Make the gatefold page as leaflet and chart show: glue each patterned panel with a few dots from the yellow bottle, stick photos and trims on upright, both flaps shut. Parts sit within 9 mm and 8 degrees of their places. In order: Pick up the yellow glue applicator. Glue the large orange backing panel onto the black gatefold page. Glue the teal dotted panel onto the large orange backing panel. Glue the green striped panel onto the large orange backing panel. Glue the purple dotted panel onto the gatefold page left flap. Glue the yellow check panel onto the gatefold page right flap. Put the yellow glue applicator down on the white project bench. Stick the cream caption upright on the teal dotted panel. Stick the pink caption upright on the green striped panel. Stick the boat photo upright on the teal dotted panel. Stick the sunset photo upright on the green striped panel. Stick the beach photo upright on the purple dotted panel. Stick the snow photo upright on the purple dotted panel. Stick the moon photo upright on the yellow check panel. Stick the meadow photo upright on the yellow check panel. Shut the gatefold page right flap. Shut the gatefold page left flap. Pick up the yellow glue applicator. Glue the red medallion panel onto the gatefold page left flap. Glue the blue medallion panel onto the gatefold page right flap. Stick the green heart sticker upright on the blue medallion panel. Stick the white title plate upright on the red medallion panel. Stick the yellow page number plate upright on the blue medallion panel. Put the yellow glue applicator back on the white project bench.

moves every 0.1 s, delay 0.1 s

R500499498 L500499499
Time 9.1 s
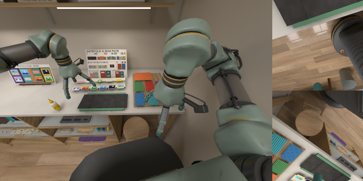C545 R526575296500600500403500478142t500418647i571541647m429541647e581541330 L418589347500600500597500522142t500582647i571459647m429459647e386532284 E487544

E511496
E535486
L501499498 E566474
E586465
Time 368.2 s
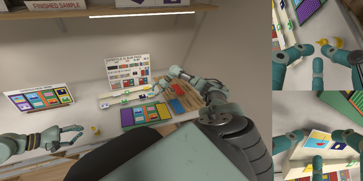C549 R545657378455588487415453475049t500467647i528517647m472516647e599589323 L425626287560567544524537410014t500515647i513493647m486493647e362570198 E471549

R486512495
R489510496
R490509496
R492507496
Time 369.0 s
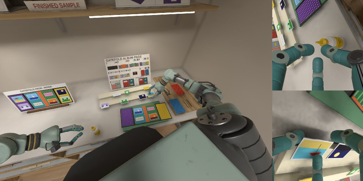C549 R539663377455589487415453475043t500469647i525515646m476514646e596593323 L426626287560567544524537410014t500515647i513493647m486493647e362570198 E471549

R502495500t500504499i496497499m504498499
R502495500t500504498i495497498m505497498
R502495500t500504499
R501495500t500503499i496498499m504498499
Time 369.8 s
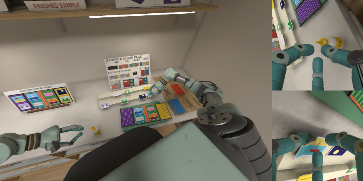C549 R539661377455588487415453475028t500476645i519511644m482510645e596592323 L426626287560567544524537410014t500515647i513493647m486493647e362570198 E471549

R501497501
R502498501t500503499i498499499m503499499
R503499501i498499500m502499500
R504500501t500503499i497498499m503498499
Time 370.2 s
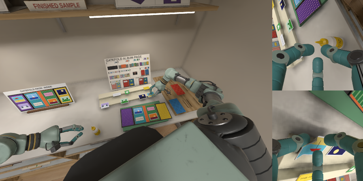C549 R539661378455588487415453475023t500479645i517510644m484509644e596592324 L426626287560567544524537410014t500515647i513493647m486493647e362570198 E471549

R504500501t500501500i499499500m501499500
R503500500t500502500i498499500m502499500
R503500500
R502500499
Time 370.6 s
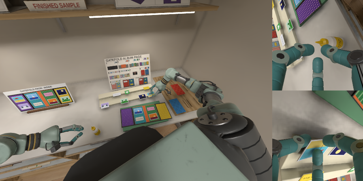C549 R541662378455588487415453475019t500481645i515509644m486508644e596592323 L426626287560567544524537410014t500515647i513493647m486493647e362570198 E471549

Rt500502500i498499500m501499500
Rm502499500
R500498499t500502500
R500492499t500502500i498499500
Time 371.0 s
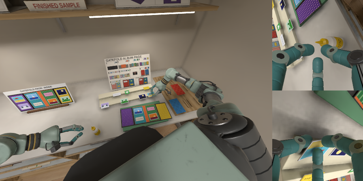C549 R541662378455588487415453475015t500483645i513508644m488507644e596592324 L426626287560567544524537410014t500515647i513493647m486493647e362570198 E471549

R500485499m502499500
R501475499t500502499m502498499
R501469498i498499499m502498499
R500464498t500502499i498499499m502498499
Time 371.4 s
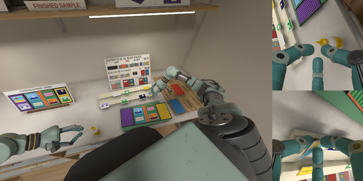C549 R541653378455589487415453475011t500485644i511507644m490506644e598588324 L426626287560567544524537410014t500515647i513493647m486493647e362570198 E471549

R500465499t500501500i499499500m501500500
R500475499t500499501i501501501m498501501
Rm498501501
Rt500499501i501501501
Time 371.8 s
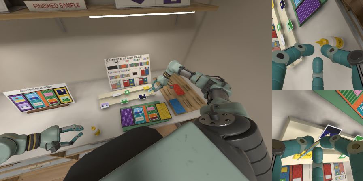C549 R541645378455589487415454475011t500485645i511507644m489506644e601584324 L426626287560567544524537410014t500515647i513493647m486493647e362570198 E471549

hold
Rt500501500i499499500m501500500
Rt500502499m502499499
Rt500503499i498498499m503499499
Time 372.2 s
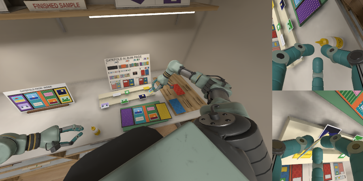C549 R541646378455588487415453475011t500485645i511507645m489506644e601584324 L426626287560567544524537410014t500515647i513493647m486493647e362570198 E471549

R499498498i497498499m503498499
hold
Rt500500501i500500501m499500501
hold
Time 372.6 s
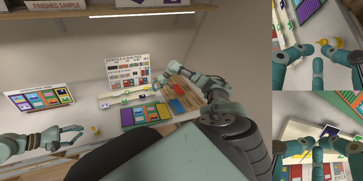C549 R541645378455588487415453475007t500487645i510505644m492505644e601584324 L426626287560567544524537410014t500515647i513493647m486493647e362570198 E471549

hold
Rt500501500m500500501
Ri499500500
R496493495t500504499i496498498m505498498
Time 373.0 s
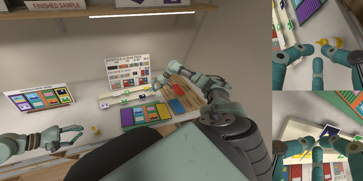C549 R541645378455588487415453475007t500487645i510506645m491505645e601584324 L426626287560567544524537410014t500515647i513493647m486493647e362570198 E471549

R489483490500501501500t500505498i494496497m506497497
R476477479500501502500m506497497
R461480467500502504500t500505498i494497497m505497497
R449488456499502505500t500506497i493496496m507496496
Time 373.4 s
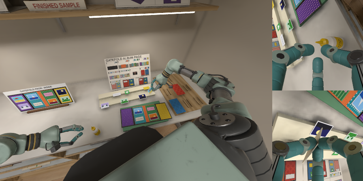C549 R533639372453587487416452476001t500490645i507504644m494504644e603581323 L426626287560567544524537410014t500515647i513493647m486493647e362570198 E471549

R444494452499503505500t500508497i491495495m509495495
R442497451498503506500t500508496i490494494m510494494
R442500451498503506500t500508496
R442502451498503506500t500509495i489493493m511493493
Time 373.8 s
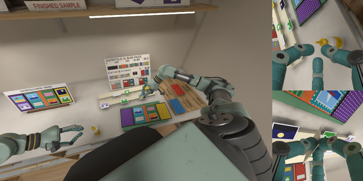C549 R512638355447584488418446480000t500491645i506504644m495504644e602585323 L426626287560567544524537410014t500515647i513493647m486493647e362570199 E471549

R442504451499503505500
R444507452499503505500t500510495i488493493
R448510455499503505500i488493492m512493492
R458514464499502504500m512492492e472534496
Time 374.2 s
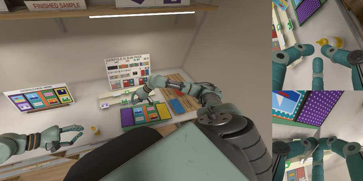C549 R491641338442581489421441484000t500491645i506504644m495504644e593596323 L426626287560567544524537410014t500515647i513493647m486493647e362570198 E471549

R471519475499501503500t500511494i487492491m513492491
R485518486
R495511494i486492491m514492491
Rt500512493i486491490m514491490
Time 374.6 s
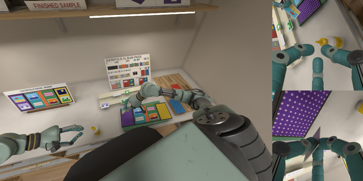C549 R483647331440579489422439486000t500491645i506504644m495504644e587604321 L426626287560567544524537410014t500515647i513493647m486493647e362570199 E471549

Ri485491490
Rt500513493m515491490
Ri485491489m515491489
Ri484491489m516491489
hold
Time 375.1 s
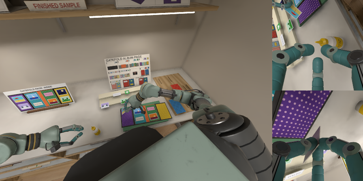C549 R483647331440579489422439485000t500491645i506504644m495503644e587604321 L426626287560567544524537410014t500515647i513493647m486493647e362570198 E471549

R502499500t500513492
hold
hold
R501499500
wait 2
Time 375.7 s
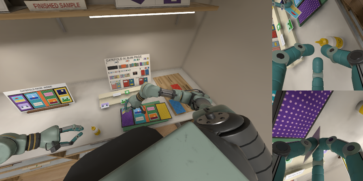C549 R484647331440579489422439485000t500491645i506504644m495504644e588604321 L426626287560567544524537410014t500515647i513493647m486493647e362570199 E471549

R501508498504501499500t500510495i488492492m512492492
R501516496508502499500t500508496i490494494m510494494
R501520495507502499500t500506497i492495495m508495495
R501517497504501498500t500506497i493496496m506496496
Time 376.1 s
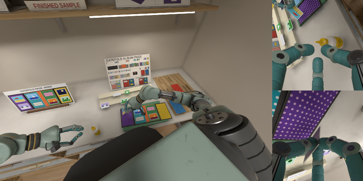C549 R484653331440580495421441483000t500491645i506504644m495504644e588607318 L426626287560567544524537410014t500515647i513493647m486493647e362570199 E471549

R502512499503500492500t500505498i494497497m505497497
R503508500503500485500t500504498i495497497
R503506500504500480500i496497498m504497498
R503507500504500478500
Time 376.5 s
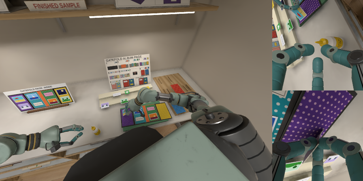C549 R485657331453588498413454481000t500490645i507504645m494504644e582607321 L426626287560567544524537410014t500515647i513493647m486493647e362570199 E471549

R502509499504500477500t500504498i496498498
R501510499504500477500m503498498
R499510499504500477500
R498510499505500479500i497498498
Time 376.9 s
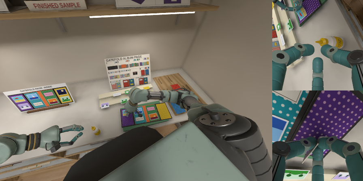C549 R486661331480598503404481479001t500490645i507504645m494504645e568606328 L426626287560567544524537410014t500515647i513493647m486493647e362570198 E471549

R498507499503500485500t500503498
R500504499t500503499m502498499
R500501499t500501500i499499500m501499500
Rt500499500i501500500m499501500
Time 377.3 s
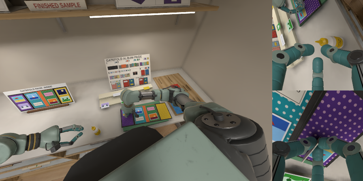C549 R486663331493600506402495479001t500490646i507504645m494504645e560605331 L426626287560567544524537410014t500515647i513493647m486493647e363570199 E471549

Rt500498500i502501500m498501500
Rt500498500i502501500
hold
Rm499501500
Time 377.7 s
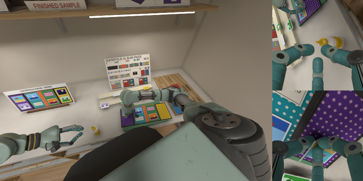C549 R486663331493600505402495479006t500486646i509506645m492505645e560605331 L426626287560567544525537410014t500515647i513493647m486493647e362570198 E471549

hold
Rt500501499
hold
hold
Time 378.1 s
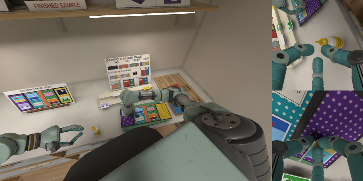C549 R486663331493600505402494479007t500486646i509506645m491506645e560606331 L426626287560567544524537410014t500515647i513493647m486493647e363570198 E471549

hold
hold
R500500500497500496500
R500500501493500492500i501501500
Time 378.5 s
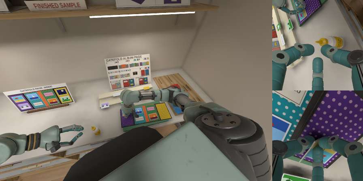C549 R486663331494600504402495479007t500487646i509506645m491506645e559605331 L426626287560567544524537410014t500515647i513493647m486493647e362570198 E471549

R499502501489500489500
R499503502489500489500t500501499
R499503501492500492500m500499500
R500504500e489503499
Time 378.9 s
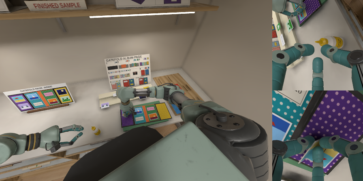C549 R485664331507599492402505479008t500486645i510506645m491505644e552602334 L426626287560567544525537410014t500515647i513493647m486493647e363570199 E471549

R502505500
Rt500502500
Rt500500501i500499500m499501501
Rt500503499i496497498m502498499
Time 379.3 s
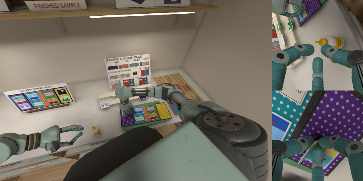C549 R485664332508599491402506479007t500486645i510506645m492505644e551603334 L426626287560567544524537410014t500515647i513493647m486493647e362570199 E471549

Rm503498499
Rm502498500
Rt500502499i497498499m501499500
hold
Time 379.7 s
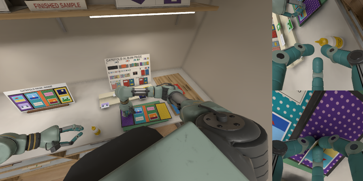C549 R485664332508599491402506479005t500487645i510505644m493504643e551603334 L426626287560567544525537410014t500515647i513493647m486493647e363570199 E471549

R504503498t500501500i499500500m499501501
R505503497t500496501i504503502m493504503
R505503496t500493501i508505502m490505503
R506503495m489505503
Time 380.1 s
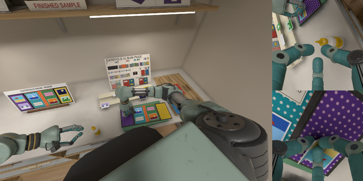C549 R485664331508599491402506479008t500485645i510506644m492505643e551603334 L426626287560567544525537410014t500515647i513493647m486493647e363570198 E471549

R506502495t500489501i513507503m485508504
R506502495t500490502i513507504m484509505
R506502495t500486502i511506502m480512505
R506502496t500487502i509505502m479513506
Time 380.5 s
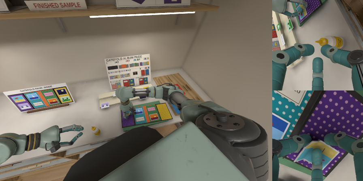C549 R486664330508599491402506479024t500478646i520511646m486507642e552603334 L426626287560567544525537410014t500515647i513493647m486493647e363570198 E471549

R506502496t500486501i510506501m477515506
R504502497i506504500m476515505
R504503497i502501500m476515505
R505504497t500496500i501501500m475516504
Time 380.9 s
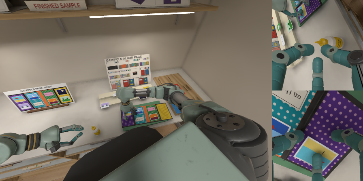C549 R487663329508599491402506479048t500465647i529516647m476513644e553603334 L426626287560567544525537410014t500515647i513493647m486493647e362570199 E471549

R505504497t500501500m476515504
Rt500499500i503502500m474516504
R504505497m476515503
R504505497t500499500m477514503
